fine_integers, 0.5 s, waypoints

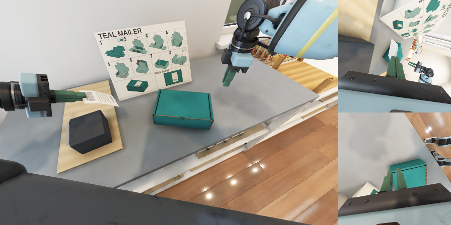R 616 -147 163, 0 0 -100, -100 -2 0, 12. L 444 335 178, 62 -61 -50, 35 -35 87, 0. Base. Head 9 52. Camera 205 11 453, 61 9 -78, 15 -99 0
61567,-14741,16298,22417,-21978,-3,1216,44397,33481,17762,19671,8170,4789,0,0,0,0,1510,9010

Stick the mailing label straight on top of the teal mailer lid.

61574,-14745,16250,22420,-21978,-16,1216,54206,24119,17584,18882,10296,5991,0,2,-17,0,1512,9008
